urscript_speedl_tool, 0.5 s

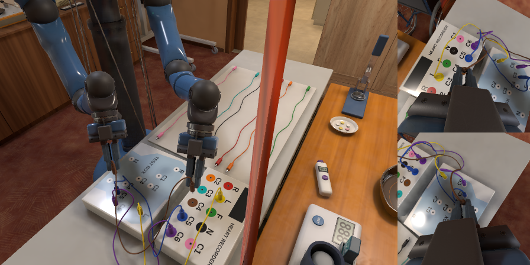R -246 556 499, 12 82 -56, -98 0 -20, 11. L -21 546 431, -14 82 -56, -97 0 24, 12. Base. Camera 677, -1 66 75, 100 1 0

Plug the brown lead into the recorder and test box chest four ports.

speedl(in_tool([-0.037, 0.000, 0.054, 0.00, 0.00, 0.00]), a=5) # right
rq_move(254) # right
speedl(in_tool([-0.033, 0.002, 0.049, 0.00, 0.00, 0.00]), a=5) # left
rq_move(255) # left
set_base([0.000, 0.000, 0.000])
